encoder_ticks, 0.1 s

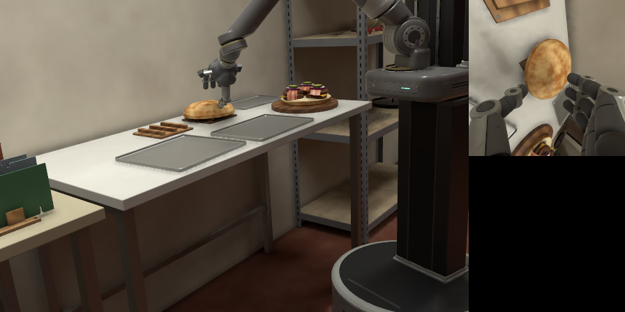R joints 26 38 -15 100 -70 41 100, 467 -539 966, -12 -70 -71, -11 -70 71, 72, tips 0 -49 176, 30 46 178, 0 46 178, -30 46 178. Torso joints 753. Base. Camera 1383 1096 1252, -49 -83 -28, -85 53 -8
2349,2480,1874,3190,1246,2511,3191,72,0,-49,176,30,46,178,0,46,178,-30,46,178,753,0,0,2048

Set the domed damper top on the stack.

2355,2516,1865,3193,1211,2459,3251,72,0,-49,176,30,47,178,0,46,178,-30,47,178,753,0,0,2048
